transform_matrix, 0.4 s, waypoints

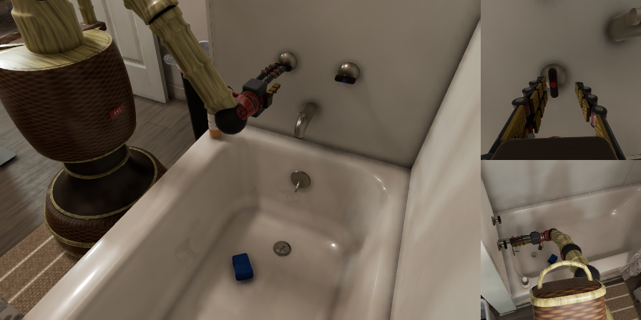R 642 265 678, 4 100 -5, -3 -5 -100, 48. Camera 961 -599 1138, -35 67 -66, 89 45 -2
matrix: 0.999 -0.027 0.042 0.642 -0.044 -0.052 0.998 0.265 -0.025 -0.998 -0.053 0.678; gripper: 0.048

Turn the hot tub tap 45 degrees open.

matrix: 1.000 0.000 0.009 0.640 -0.009 0.000 1.000 0.309 0.000 -1.000 -0.001 0.690; gripper: 0.013
